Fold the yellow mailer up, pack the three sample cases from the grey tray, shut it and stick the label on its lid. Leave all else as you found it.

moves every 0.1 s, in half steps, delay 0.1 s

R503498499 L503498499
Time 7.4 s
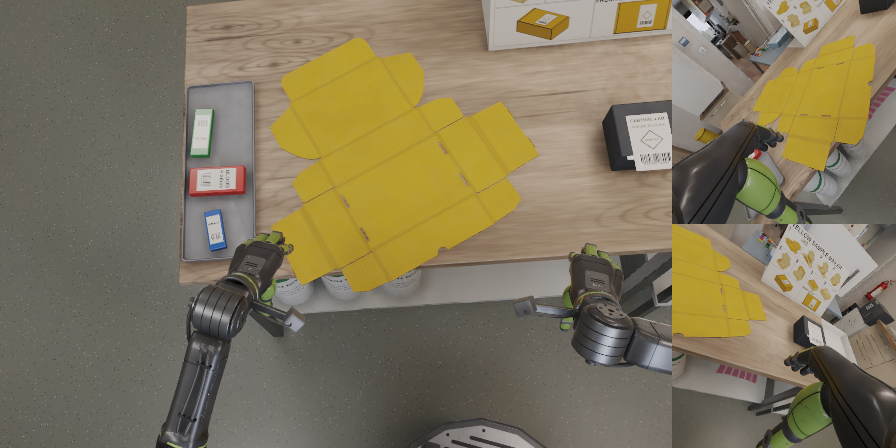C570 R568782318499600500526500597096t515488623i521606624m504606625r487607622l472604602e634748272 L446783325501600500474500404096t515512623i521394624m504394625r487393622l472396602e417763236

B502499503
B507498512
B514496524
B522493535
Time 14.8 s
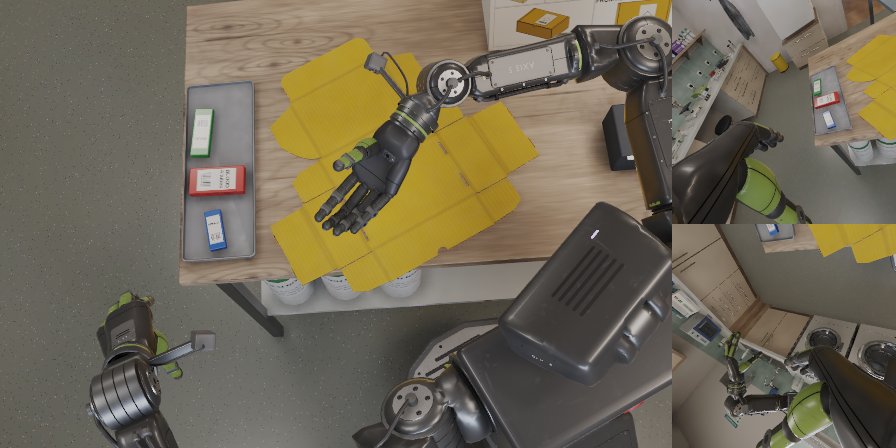C570 R473717345433449446472585455096t515488623i521606624m504606625r487607622l472604602e588731393 L411744294501600500547500412096t515512623i521394624m504394625r487393622l472396602e451725209

R464488609403544471500e509524505
R474500603403538468500e507520504
R485508589403528468500e505516503
R494510569402520470500e508510502
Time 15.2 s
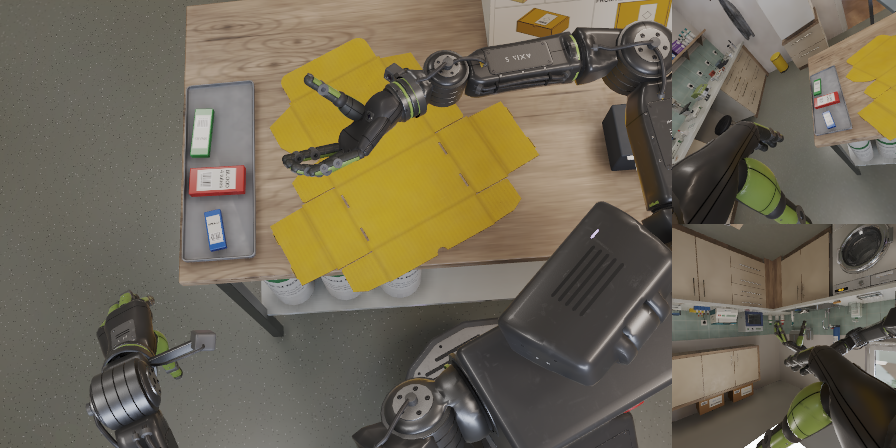C570 R464716371413451510467542416096t515488623i521606624m504606625r487607622l472604602e589735394 L411744295501600500547500412096t515512623i521394624m504394625r487393622l472396602e451725209

R499512548401514471500e508512502
R505512531402508472500
R506516525404504473500
R508522526408506471500
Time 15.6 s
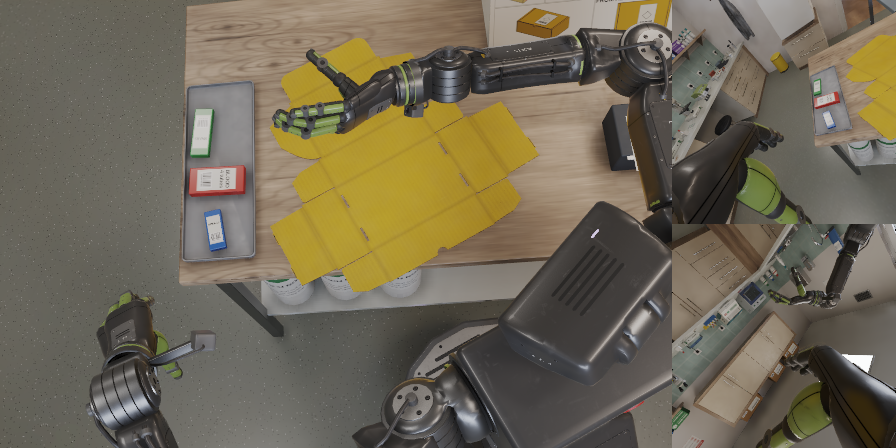C570 R464721382409493540462481410096t515488623i521606624m504606625r487607622l472604602e591736395 L411744294501600500547500412096t515512623i521394624m504394625r487393622l472396602e451725209

R514534536414514468500e511504502
R523550551427522462500e512512503
R535566563445524456500e517514503
R547574563459524452500e517512503
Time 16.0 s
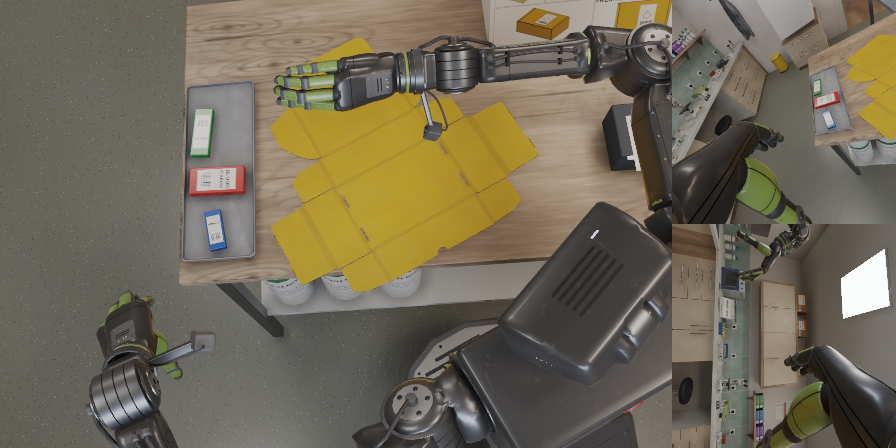C570 R467733392419542541442446440096t515488623i521606624m504606625r487607622l472604602e594738395 L411744294501600500547500412096t515512623i521394624m504394625r487393622l472396602e451725209

R555576552468520453500e520510502
R559572537474512454500e518504501
R565566524475506455500e518506501
R566554511478502459500e521506501
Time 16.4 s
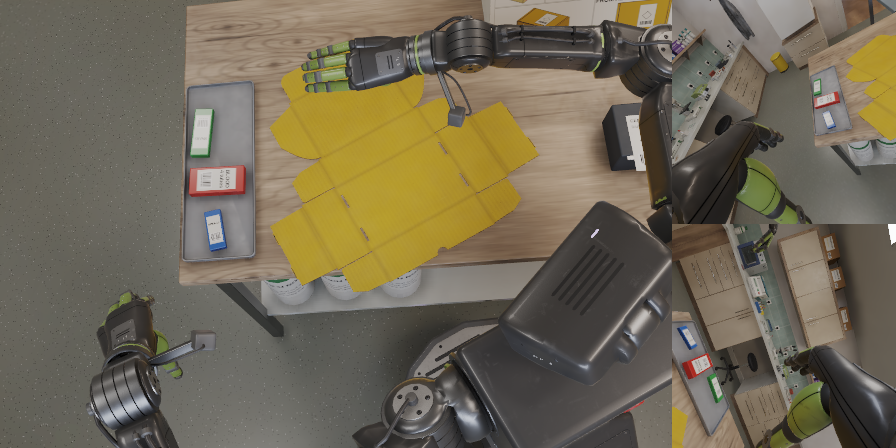C570 R480751402445576534418459460096t515488623i521606624m504606625r487607622l472604602e599740396 L411744295501600500547500412096t515512623i521394624m504394625r487393622l472396602e451725209

R566548502478500463500e513506501
R566540495476496465500e516506500
R564530489479494469500e509504501
R559526486480492472500e512506500
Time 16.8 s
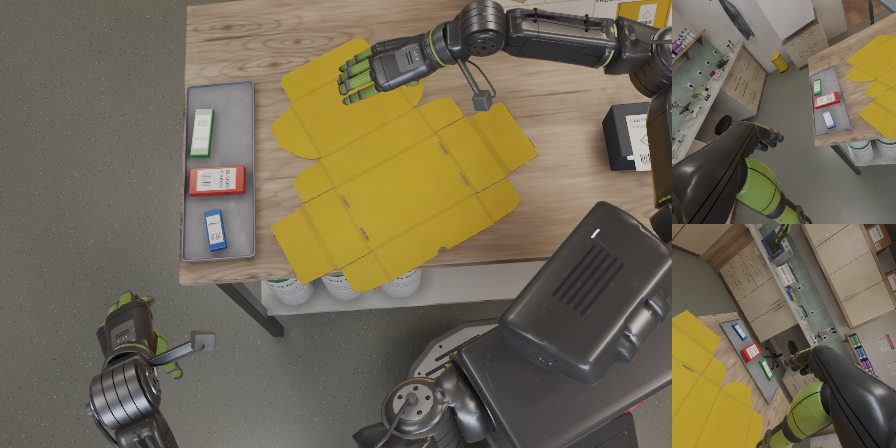C570 R495762402468593519410477464096t515488623i521606624m504606625r487607622l472604602e603741396 L411744295501600500547500412096t515512623i521394624m504394625r487393622l472396602e452724209

R553520485482490475500
R549510485483490481500
R544510484485490482500
R539506486488490486500
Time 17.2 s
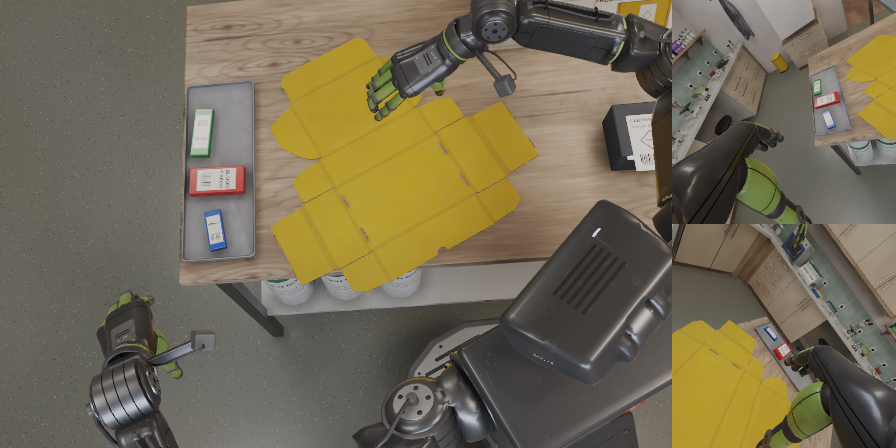C570 R506767398484599504409487460096t515488623i521606624m504606625r487607622l472604602e606742396 L411744295501600500547500412096t515512623i521394624m504394625r487393622l472396602e452724209

R532502489490492489500
R524500491492496493500
R517498494496496495500
R509498496498498496500
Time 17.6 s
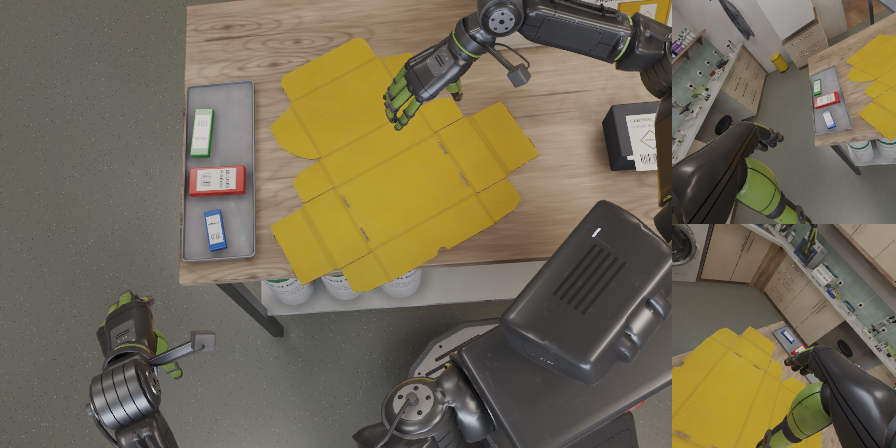C570 R513768395491600497411491456096t515488623i521606624m504606625r487607622l472604602e607743396 L411744295501600500547500412096t515512623i521394624m504394625r487393622l472396602e452724209

R505498499
hold
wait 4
R504496498
hold
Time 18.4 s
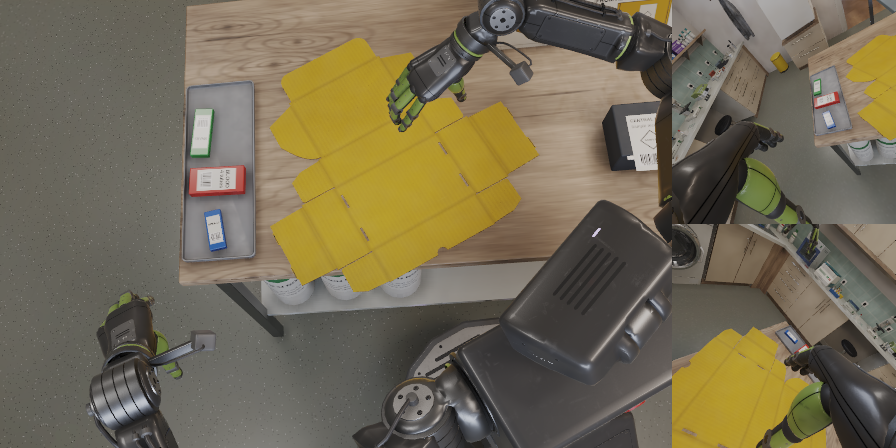C570 R513768395493600496411492455096t515488623i521606624m504606625r487607622l472604602e607742396 L411744295501600500547500412096t515512623i521394624m504394625r487393622l472396602e452724209

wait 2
Lm500502500
Li498500500m500519499r500511501l500502501
Li496500500m500544485r500542494l502524507
Li495500500m502554462r502563467l506554496
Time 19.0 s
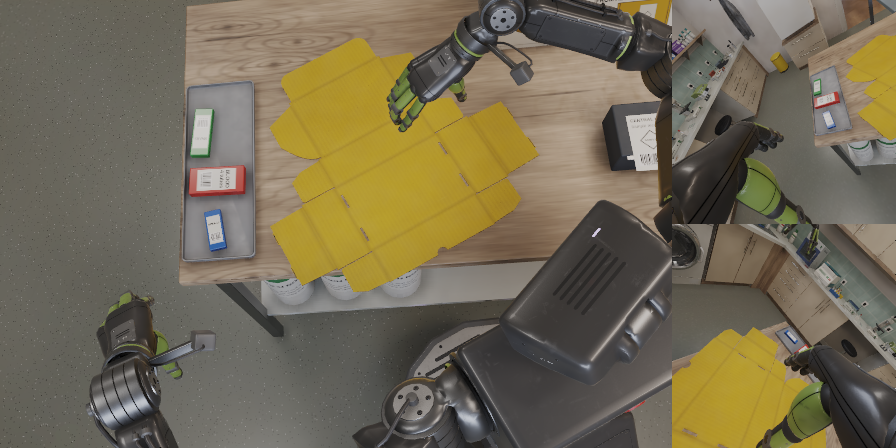C570 R513767395492600496411492455096t515488623i521606624m504606625r487607622l472604602e607742396 L411744295501600500547500412096t515512623i520394624m504407625r487401622l472398604e452724209

Lm502539457r503549448l507560468
Li498500500m502516470l505537455
Lr501503481l501510466
Lm500501494l500500486
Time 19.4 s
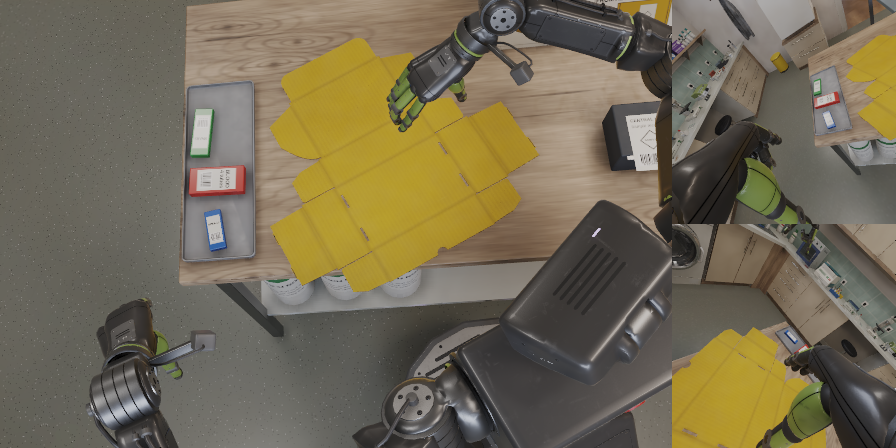C570 R513767395492600496411492455096t515488623i521606624m504606625r487607622l472604602e607742396 L411744294501600500547500412072t515512623i516395624m506456579r490460572l479463569e452724209

Lm500500496r500500498l500498495
Rm500498500 Lm500500497r500499496l500499497
Ri498500500m500481499r500489501l500498501
Ri496500500m500456485r500458494l502476507 Lr500500498
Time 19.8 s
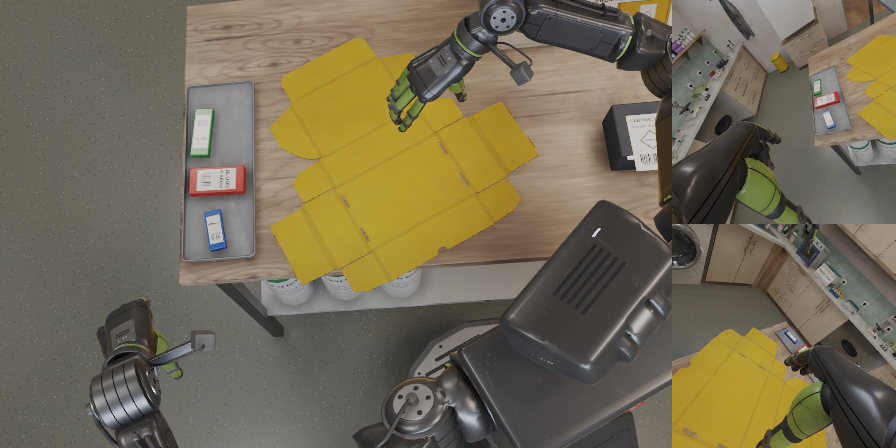C570 R513767395492600496411492455096t515488623i521606624m504604625r487606622l472604602e607742396 L411744295501600500547500412072t515512623i515394624m506456575r490460568l478461560e452724209

Ri495500500m502446462r502437467l506446496 Lr500500499
Rm502460457r503451448l507440468
Ri498500500m502484470l505463455
Rl501490466
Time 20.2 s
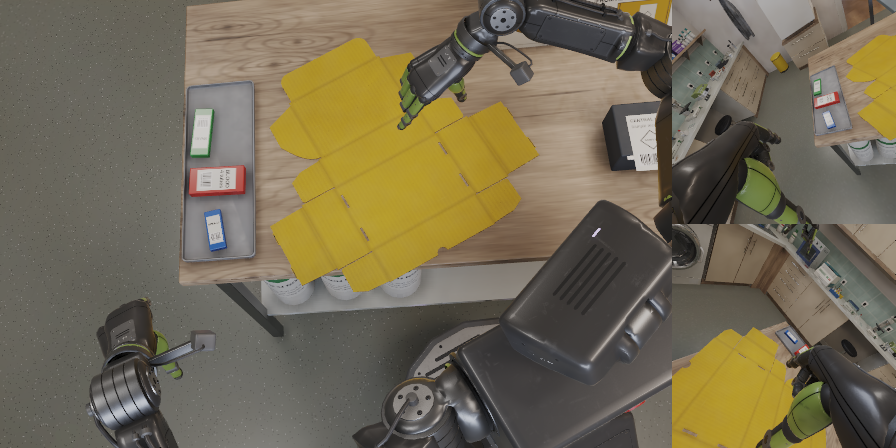C570 R513767395492600496411492455072t515488623i516604624m506545585r490540580l478541585e607742396 L411744295501600500547500412072t515512623i515394624m506456574r490460566l478461560e452724209

Rm500499494l500500486
Rt500501500i500499500m500500496r500500495l500501494 Lt500499500i500501500
R509506505t500512501i500489501m500500497 L511508516500510500500t500488502i500511502
R515518518t500515501i500487501 L525528545502524501500t500488501i500513501
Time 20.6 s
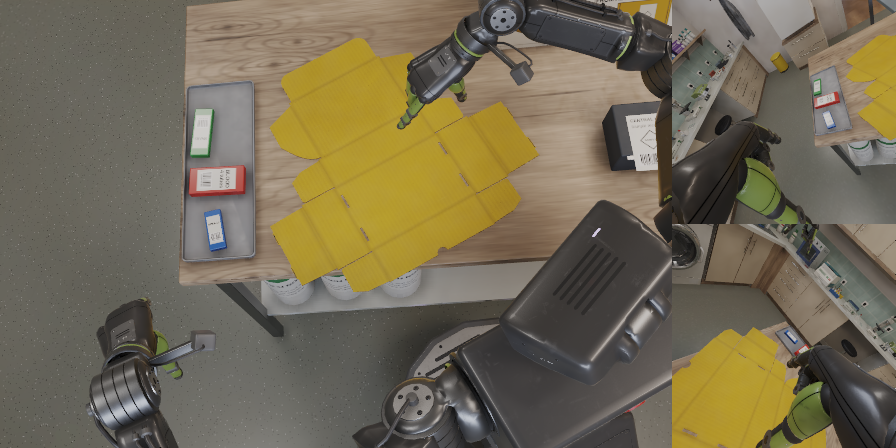C570 R513767395492600496411492455070t515489623i515604624m506544575r490540568l479539561e607743396 L412744295501600500547500412070t515511623i515396624m506456574r490460566l478461560e451725210

R519528527t500513499i500485495 L532540563502532501500t500487499i500515495
R520530528t500511493i500486487 L535542570503534499500t500490493i500512489
R520530528t501513484i501487484 L534542569503536499500t500488486i501513483
R519528527t501510485i501490489 L535540567503536499500t501489485i501511488
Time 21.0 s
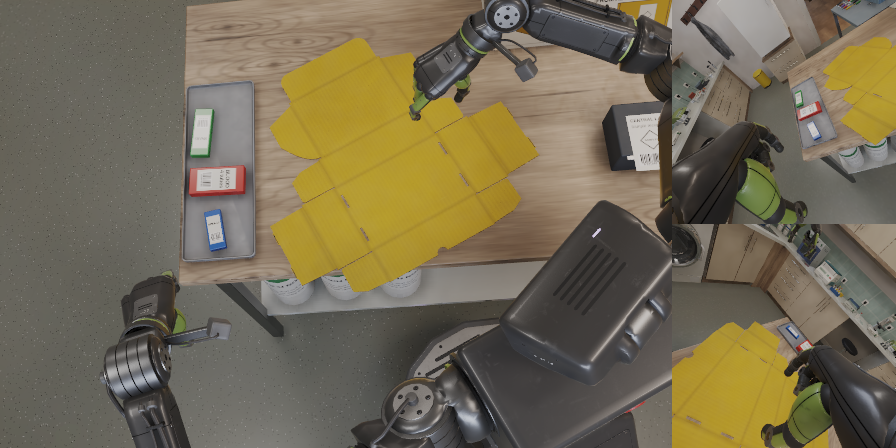C570 R517774401492600496411491456039t516508620i516582616m506544575r490540566l479539560e610746395 L418753309501600502524501403042t515493620i516417617m506456574r490460566l478461560e442731218

R520528526t501510489i501490495 L536540565503536499500t501488489i501510494e456554558
R520528526t501510496i501491499 L535542567503536499500t501488495i501509499
R520530526t500507499 L535542567503534499500i501505500
R519528527t500502500 L533540566502534501500t500497499i500504500
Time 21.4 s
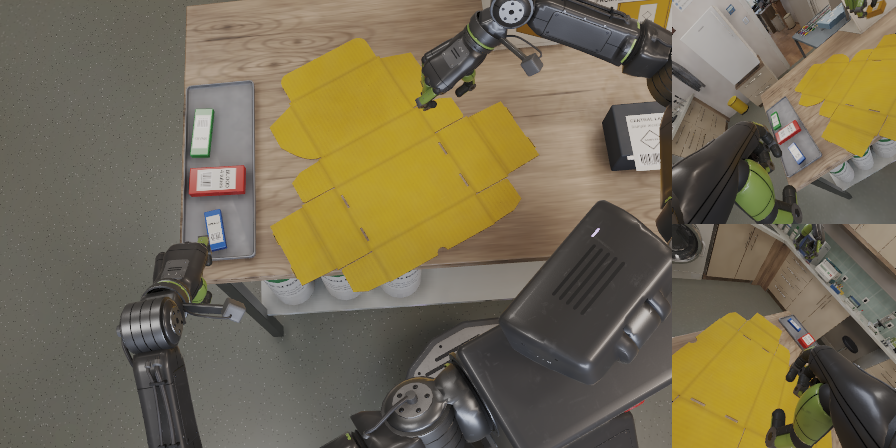C570 R520781407492600496411491456020t517522607i517569608m506544574r490540566l479539560e612750395 L425763324502600503497503400020t517478607i517430608m506456574r490460566l478461560e433744231

R520530526 L533542566502534501500
R520530526t500500499e503508499 L533542566503534499500i500501500
R519528527i500499500e503504499 L535540567503534499500t500499500
R520528526t500504499i501495498m500500499r500501499l500500499 L536540565502536501500t501497499i501505498m500500499r500500499l501500499
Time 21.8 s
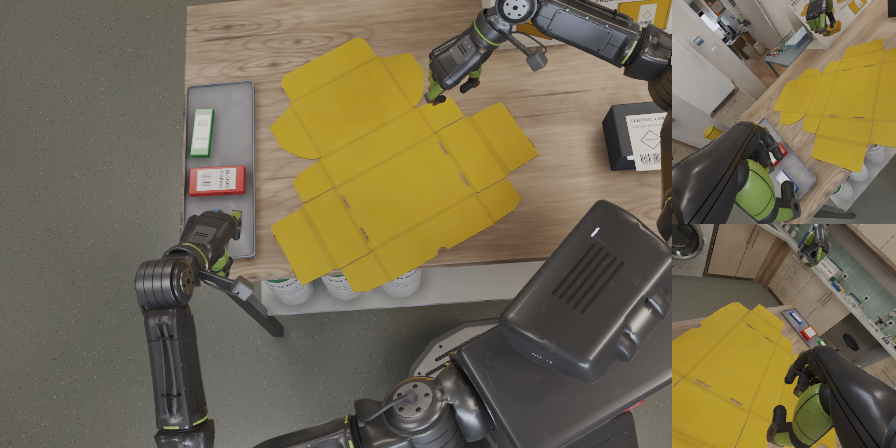C570 R524787413492600496411491456018t517523606i517568608m506544574r490540566l479539560e613752395 L432773338504600504471505404017t516476606i517432608m506456574r490460566l478461560e429756248

R520530526t500503501i500500499m500499500r500501500l501500500 L534542564502536501500t501498500i500501500m500501500r499500500l501500500
R519528527t500504499i500496498m500500499r500500499l500500499 L533542566503534499500t501496499i501504499m500500499r500500499l500500499
R519528527500498500500t500501500i499502501m500500501r500500501l500500501 L535542567503534499500t500499501i499498501m500500501r500500501l500501500
R520528526 L533540566504534500500l501500500
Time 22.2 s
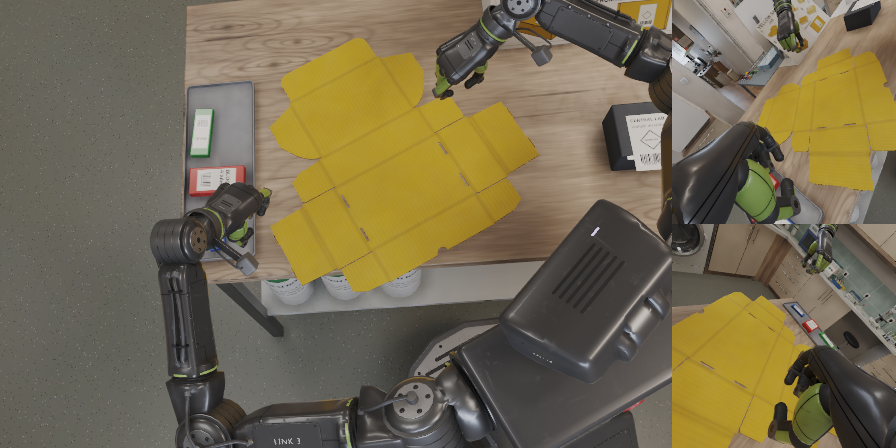C570 R528794419492600496411491455012t517527606i518565606m506543574r490540566l479539559e613755394 L439783353505600504446506416012t517473606i518435607m506457574r490460566l479461559e429765267

R515530523t500499501m500500501 L531540565503534502500l501500500
R507534516 L534542564502534501500t500501500i500499500
R502538513l500500499 L534542564503534499500
R498538511 L531540565503534499500r500500499
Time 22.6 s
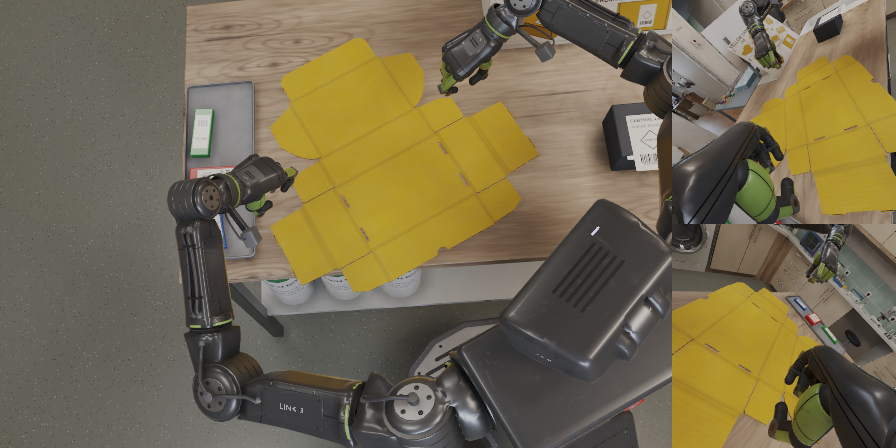C570 R530802424492600496411491455014t517527606i517567608m506543575r490540567l479539560e611759394 L446792368506600504426508433014t517473607i517433608m506457575r490460567l479461559e434770285

R495540509 L525550556502530501500
R495540509 L513562545502520501500
R496540507 L501578533502510501500
R496538507 L492586525
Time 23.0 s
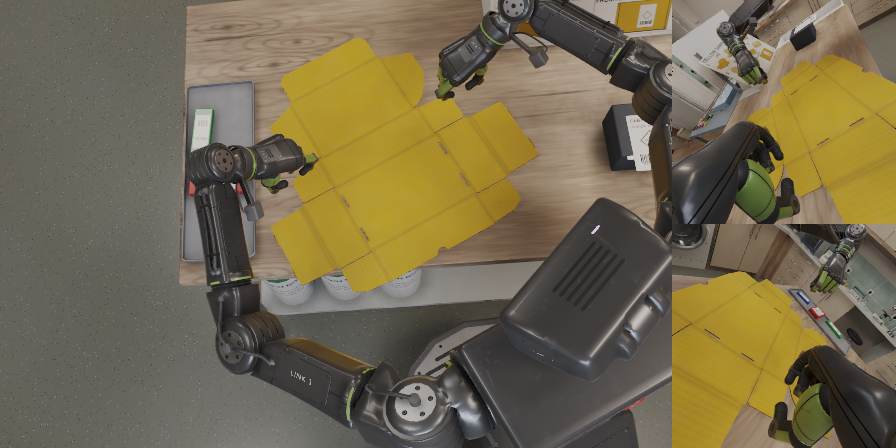C570 R529812427492600496411491455014t517527606i517567608m506543575r490540567l478539559e607763393 L450805381508600504415509449014t517474607i517433608m506457575r490460566l479461559e441774299

R495528504 L492566514
L496528502
hold
R504496498
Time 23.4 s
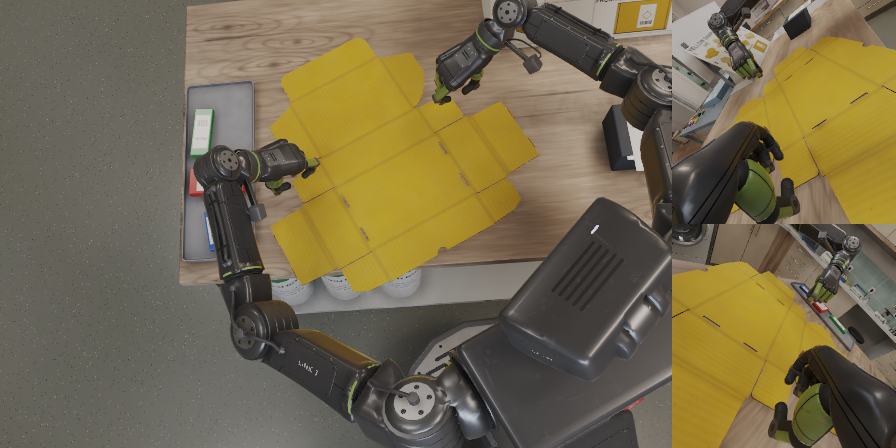C570 R528817428492600496411491455014t517527606i517567608m506543575r490540567l478539559e606765393 L448817384508600504414509449014t517474607i517433608m506457575r490460566l479461559e443776301

hold
hold
R499498497
L503496499
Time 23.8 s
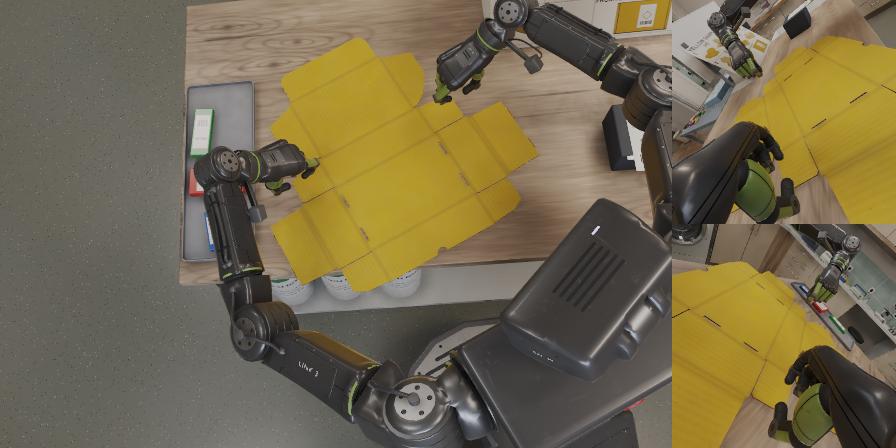C570 R528817428492600496411491455014t517527606i517567608m506543575r490540567l478539559e606765393 L448817383507600505415509449014t517474607i517433608m506457575r490460566l479461559e443776301

R499498497
hold
L502496497
hold
R499502497 L501502498
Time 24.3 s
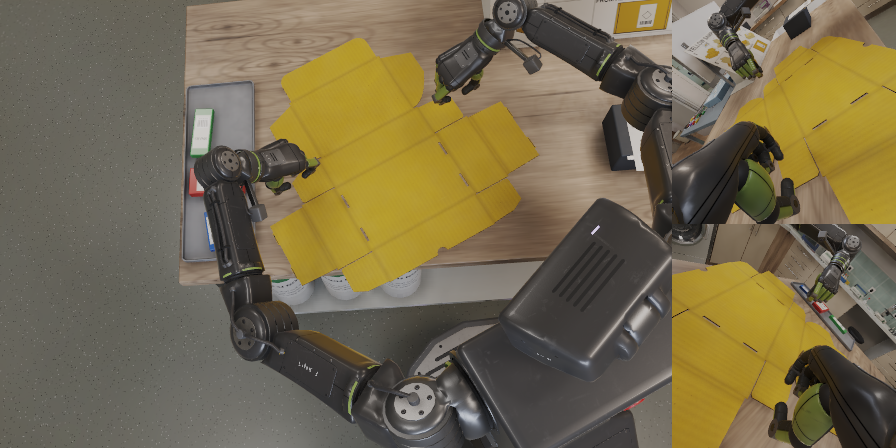C570 R528817428492600496411491455014t517527606i517567608m506543575r490540567l478539559e605765393 L448816383507600505415509449014t517474607i517433608m506457575r490460566l479461559e443776300

R492522498e481502500 L500524496
R485538498500498500500 L501542494
R489536498 L501538494
R497526498 L502522497
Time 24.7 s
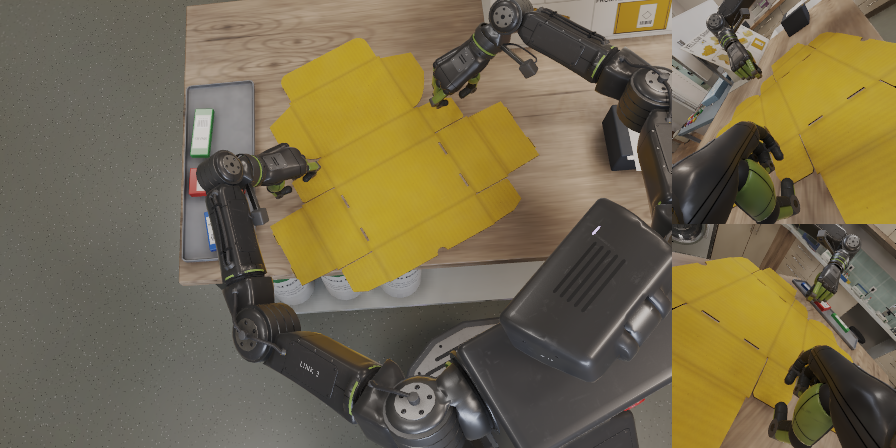C570 R526823428492600496412491454014t517527606i517567608m506543575r490540567l478539559e601767393 L448823383507600504415509449014t517474607i517433608m506457575r490460566l479461559e444779300

R502516497 L502514497
R502510497 L501510498
L501504498
hold
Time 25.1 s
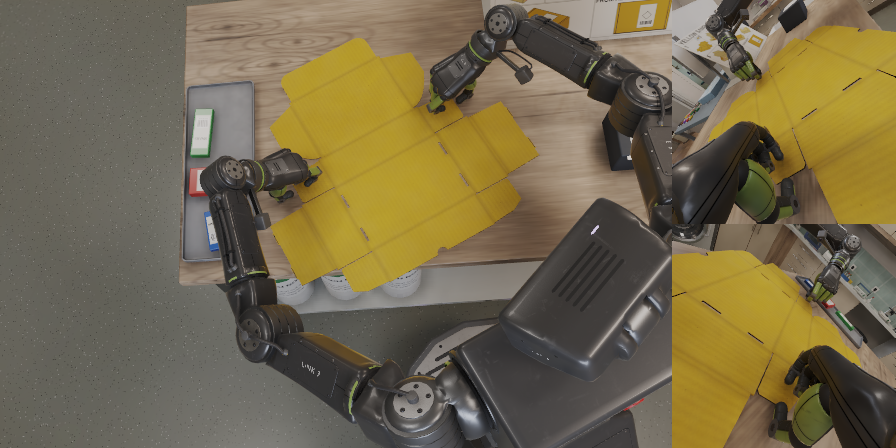C570 R525826428493600496411491454014t517527606i517567608m506543575r490540567l478539559e600768392 L448826383507600505415509449014t517474607i517433608m506457575r490460566l479461559e445780300

hold
hold
L501498498
L501502498
L504504498
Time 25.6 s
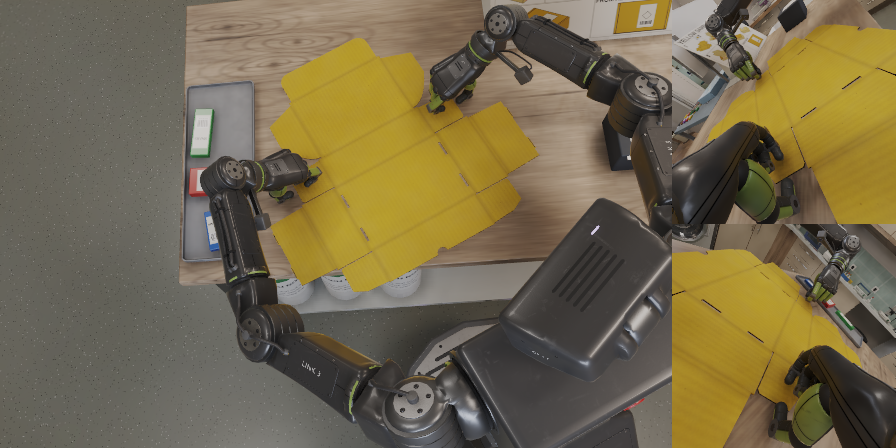C570 R525826428493600496411491454014t517527606i517567608m506543575r490540567l478539559e600768392 L448827383507600505415509449014t517474607i517433608m506457575r490460566l479461559e445780300

L504506498
L501506498
L501506498
L501506498
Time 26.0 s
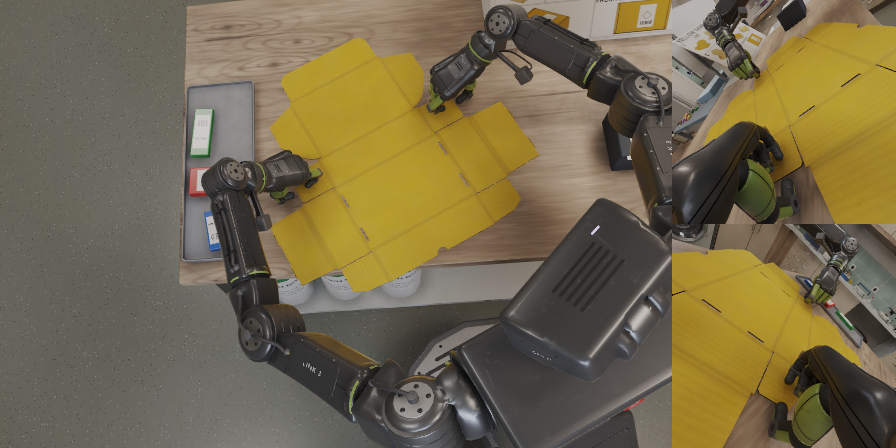C570 R525826428493600496411491454014t517527606i517567608m506543575r490540567l478539559e600768392 L449828383508600505415509449014t517474607i517433607m506457575r490460566l479461559e445780301

L501498498
hold
hold
Li499499501
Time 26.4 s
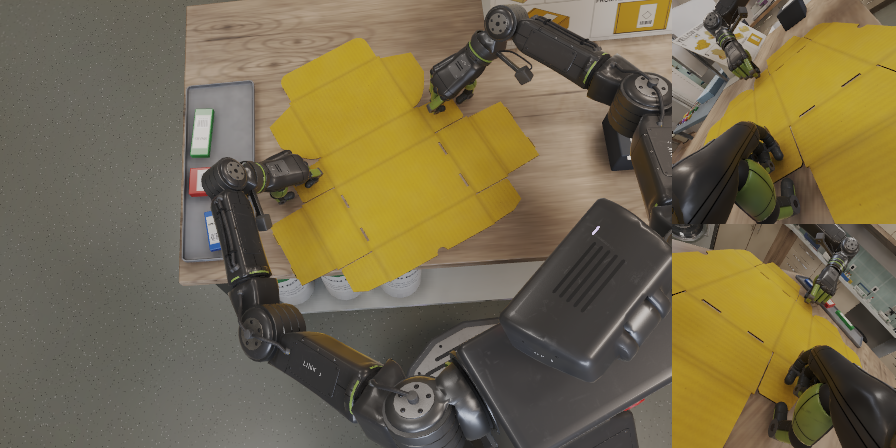C570 R525826428493600496411491454014t517527606i517567608m506543575r490540567l478539559e600768392 L448828383507600505415509449014t517474606i517433607m506457575r490460566l479461559e445780301

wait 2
L502498497
R501500498
R501504498
R502506497
R502506497
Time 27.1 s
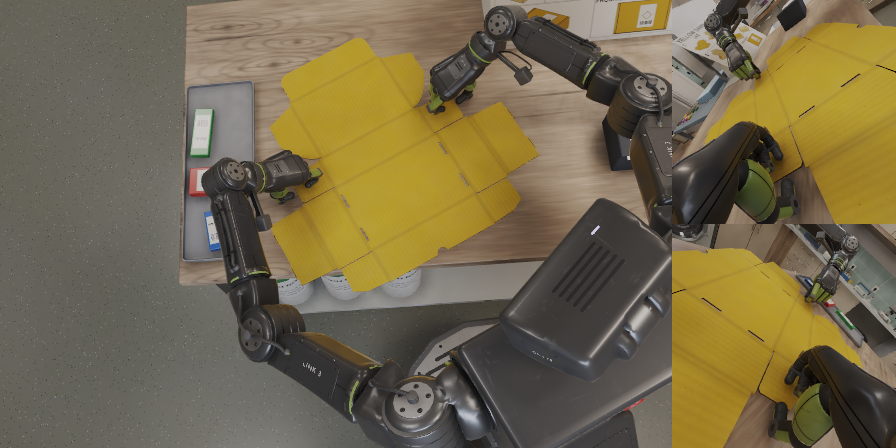C570 R525827428493600496411491454014t517527606i517567608m506543575r490540567l478539559e600769392 L448828383507600505415509449014t517474606i517433608m506457575r490460566l479461559e445780300

R502506497 Li500499501
R501498498 L501498498
Ri500501501 Li500499500
hold
